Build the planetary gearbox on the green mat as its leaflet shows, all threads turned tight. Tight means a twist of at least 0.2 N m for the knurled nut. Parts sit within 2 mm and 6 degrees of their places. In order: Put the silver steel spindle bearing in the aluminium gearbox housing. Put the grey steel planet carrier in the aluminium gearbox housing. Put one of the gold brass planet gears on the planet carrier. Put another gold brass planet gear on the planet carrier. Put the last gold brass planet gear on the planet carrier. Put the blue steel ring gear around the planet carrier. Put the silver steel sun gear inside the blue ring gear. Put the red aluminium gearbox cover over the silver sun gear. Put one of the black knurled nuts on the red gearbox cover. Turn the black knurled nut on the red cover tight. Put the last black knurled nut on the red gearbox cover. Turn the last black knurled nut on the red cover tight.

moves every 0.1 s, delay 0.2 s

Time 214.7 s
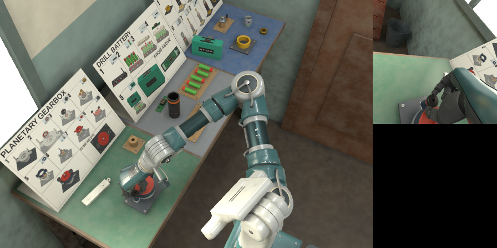C555 R456797389500600500405500468012t515528625i515566626m506543574r490541566l478539559e547723436

R501500498500512500500t501515496i502485495
R501500499500523500500m500500497r500500497e499514503
R501500499500534500500t502515496i502485496m500500497r500500497l501501498
R501500499500542500500t503516495i502484495m500500497l501501498
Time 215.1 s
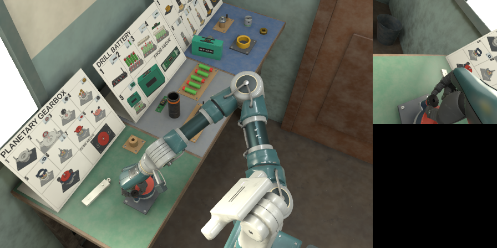C555 R455797389500600500402500482010t515529624i516564625m506543571r490541563l479539556e546723436

R500499499500548500500i502482494m500500497r500500497l500500498
R500500499500552500500m500500497l500500498
R500500498500553500500m500500497r500501497l500500498
R501500498500553500500m500500497l500501498
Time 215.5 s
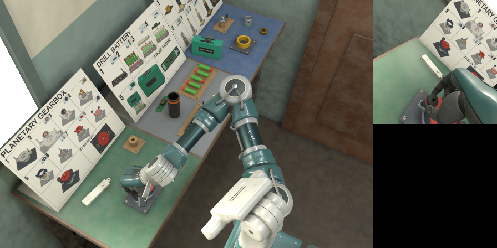C555 R456797389500600500407500536009t515530624i516565625m506544568r490541560l479540554e537727436

R501499498500553499500
R501500498500553499500i503484495m500501498r500501498l500501499e455494476
R501500497500552499500e459476470
R501499497500552499500e466467468
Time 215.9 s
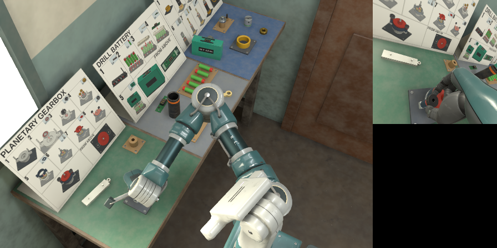C555 R455797389499600499469500595010t515529624i515564625m506544564r490541557l478541552e516727429

R500499498499553499500
R500499498499554499500
R501500498499553499500
R501500498499553500500
